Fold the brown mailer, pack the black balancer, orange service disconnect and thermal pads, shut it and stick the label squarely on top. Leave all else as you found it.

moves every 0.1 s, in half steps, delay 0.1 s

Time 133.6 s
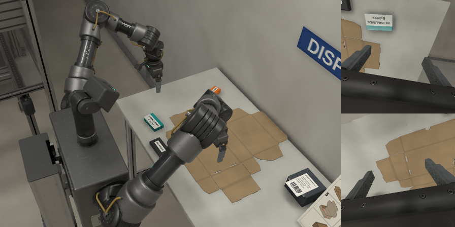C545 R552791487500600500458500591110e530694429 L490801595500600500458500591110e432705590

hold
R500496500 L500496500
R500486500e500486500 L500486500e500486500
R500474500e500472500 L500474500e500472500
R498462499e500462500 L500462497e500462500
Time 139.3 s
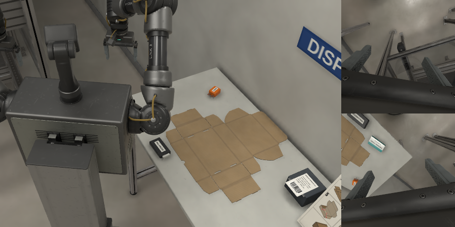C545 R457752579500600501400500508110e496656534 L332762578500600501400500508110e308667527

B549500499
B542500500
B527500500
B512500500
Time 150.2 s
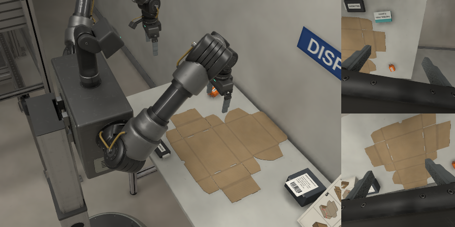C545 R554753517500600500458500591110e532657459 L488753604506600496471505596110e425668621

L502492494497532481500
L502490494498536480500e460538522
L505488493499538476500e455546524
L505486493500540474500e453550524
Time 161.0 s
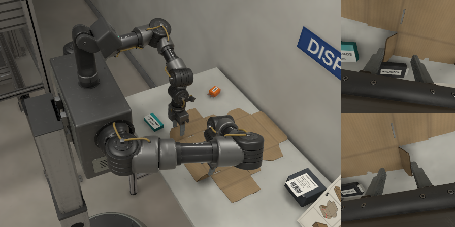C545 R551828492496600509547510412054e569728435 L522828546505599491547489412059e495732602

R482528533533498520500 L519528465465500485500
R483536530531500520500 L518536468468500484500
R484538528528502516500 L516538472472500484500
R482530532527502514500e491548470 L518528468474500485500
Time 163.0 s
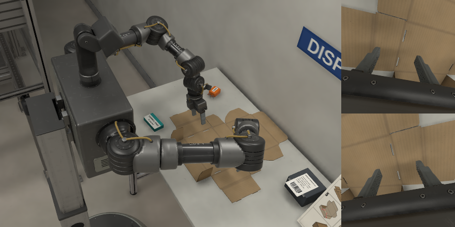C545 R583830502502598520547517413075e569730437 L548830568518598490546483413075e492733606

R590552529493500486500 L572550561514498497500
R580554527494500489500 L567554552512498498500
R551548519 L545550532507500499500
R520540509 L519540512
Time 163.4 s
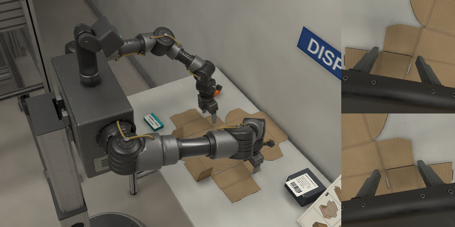C545 R603841508510598514548508412080e564740455 L563841581518598500547492412080e500741594

R504524502 L504522502
hold
R500506500501500498500
hold
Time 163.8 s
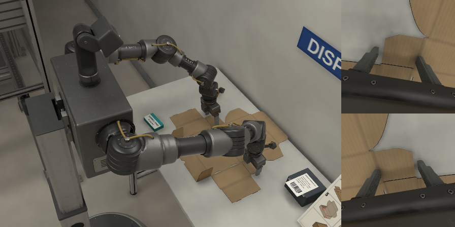C545 R605846509512598514548507412080e561745460 L566846582519598502547493412080e501745590

hold
R496504509 L507504490
R492504518 L511504483
R492504518 L511504483
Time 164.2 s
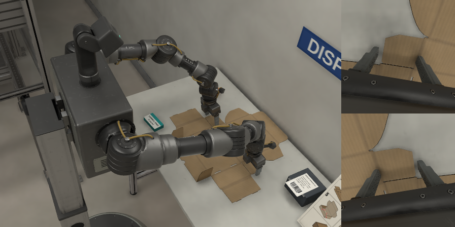C545 R605846509513598513547506412080e561745460 L566846582518598503547493412081e502745589

L507502490
R497502507
R498498506504500502500 L503498493
R498490506 L503490493
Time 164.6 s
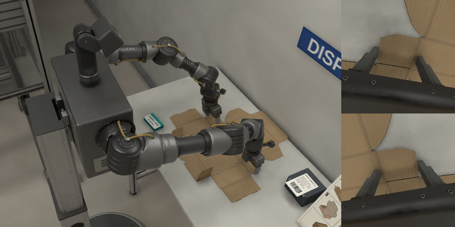C545 R604846511513598513547505412080e560745462 L567846581518598503547494412081e502745587

R497480507 L503480493
R493470510 L504470491
R492464514 L505464487
R488462519 L510460481
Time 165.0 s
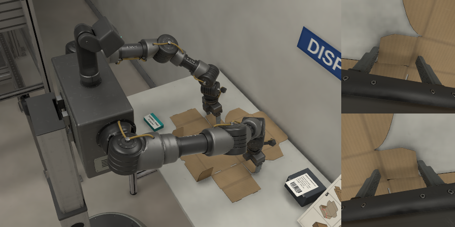C545 R605843511513598514547506412080e561742460 L567843581518598503547494412081e502742589

R485460524 L513460473
R482460532 L517460466
R479464539505500504479 L519464460496500498479
R477472540512500507500 L522472459488500493500e500482504
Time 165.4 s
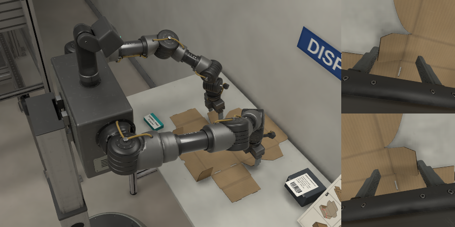C545 R603834514513598513547506412080e562736461 L569833577518598503547494412081e504737588

R477482540523498512460 L522482459477502488460e486494527
R475496544530498517500 L522496457469502485466e478510536
R476514542530498521464 L522514457468500484461
R481530535530500521500 L520530463465500485500
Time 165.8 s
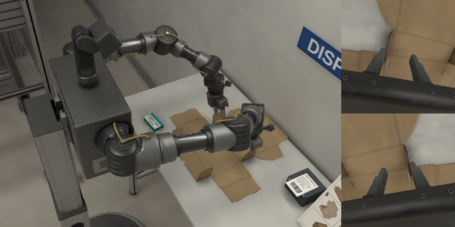C545 R599826521509597523547516413049e564733457 L572826570524597494546483413052e503734591

R483538530529500519500 L518538468467500486500
R485540526528502516500 L516542472471500486500
R482530532529500514500 L518530467474500485500
R485532526525500513500 L512532472478500486500
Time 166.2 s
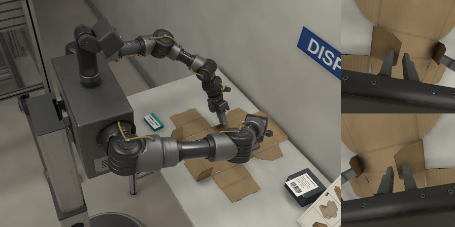C545 R595833530495589545543543420020e564743452 L577833562535589470542457421021e498743596

R486536522521500511500 L509534478479500487500
R491536516512500507500 L508536486486500492500
R497526507502500501503 L505526493496500498503
R505478487491500496500 L492478510508500506500
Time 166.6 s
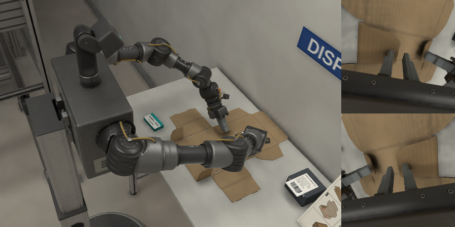C545 R592840534488581558539557428020e561753452 L580840557542581458538443428021e495754595

R511430463480500491513 L475430529519500512512
R504416439472498490500e532400466 L452416536523502518500
R490428422469496491518 L429430535525504523519
R481452405466496492500 L409454535524504525500
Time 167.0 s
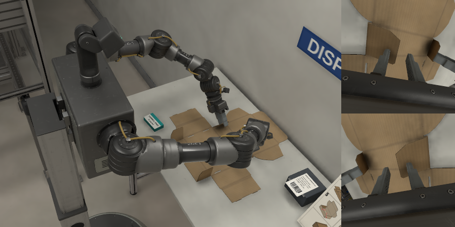C545 R593830528492588547542546422036e566741448 L575830561535588467542454422036e495742600

R477480395467496495526 L398478535522504525527e482444532
R478506387467496497500 L393506542521504526500e483462525
R485524387468496499526 L397524548519504527526
R495540394470498498500 L407540552516502524500
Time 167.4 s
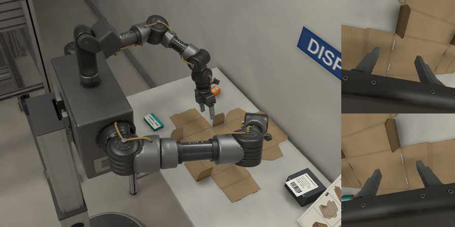C545 R588824506495597525546524414076e569728438 L554824570518597482546475415077e492731607

R503554399475498498513 L417554558516502520513
R507570416481498499500 L431572556512502514500
R510578435490500498500 L450578546508500508500
R506568461 L471570527
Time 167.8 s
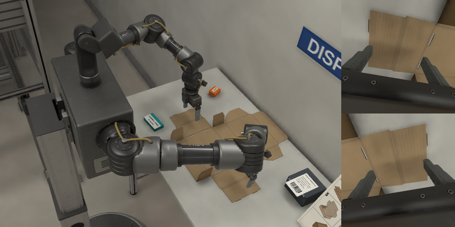C545 R588836485496600508547508412103e569732434 L537836581505600492547491412104e487734611

R504548484 L490548509
R501524498 L498522499
R498506499498500499500
L500504500
